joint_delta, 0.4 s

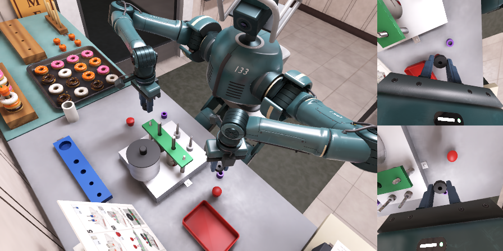R joints 108 39 -92 115 -74 92 -104, 383 -121 119, 1 0 -100, 1 -100 0, 31. L joints 137 56 -125 127 -67 80 119, 347 225 114, 0 0 -100, -85 53 0, 30. Torso joints 259. Base. Camera 716 426 771, -46 -45 -76, -76 64 8

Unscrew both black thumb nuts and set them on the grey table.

R464570457568443459626491 L448616503569412527318491 B500500500
